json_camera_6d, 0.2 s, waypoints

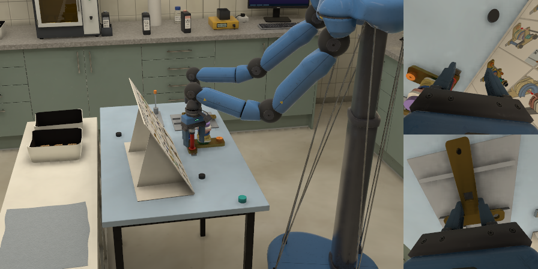R -40 -91 2643, 0 90 43, 19 42 -89, 36. L -33 29 2203, 0 91 42, -85 23 -48, 67. Base. Camera 1065, 0 -91 -42
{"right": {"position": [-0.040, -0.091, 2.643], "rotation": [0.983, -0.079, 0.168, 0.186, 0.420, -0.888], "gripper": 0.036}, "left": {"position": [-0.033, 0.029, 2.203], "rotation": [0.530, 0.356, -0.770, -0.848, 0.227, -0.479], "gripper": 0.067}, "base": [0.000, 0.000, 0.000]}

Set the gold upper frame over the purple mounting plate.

{"right": {"position": [-0.040, -0.104, 2.633], "rotation": [0.984, -0.073, 0.161, 0.177, 0.414, -0.893], "gripper": 0.026}, "left": {"position": [-0.033, 0.029, 2.203], "rotation": [0.530, 0.356, -0.770, -0.848, 0.227, -0.479], "gripper": 0.067}, "base": [0.000, 0.000, 0.000]}
